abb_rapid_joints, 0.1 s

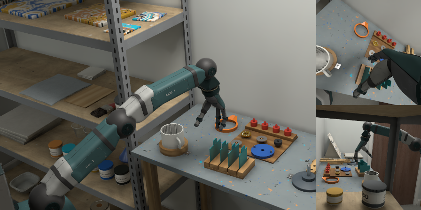R joints -3 53 28 89 -4, 701 42 144, -45 -6 -89, 89 10 -46, 96, tips 15 -12 123, 24 105 124, 6 106 125. Torso joints 478. Base. Camera -123 -1326 1074, 37 81 -46, 88 -46 -10
MoveAbsJ [-2.6,52.7,28.1,89.3,-4.0], vmax, fine, tool0;
g_MoveTo 96.0;
Set_thumb [15.1,-12.0,123.1];
Set_index [24.0,105.4,124.3];
Set_middle [6.3,106.3,125.3];
Set_torso [477.8];
Set_base [0.0,0.0,0.0];

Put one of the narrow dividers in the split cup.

MoveAbsJ [-2.6,50.1,36.8,83.2,-4.0], vmax, fine, tool0;
Set_index [24.1,105.5,124.3];
Set_middle [6.1,106.3,125.3];
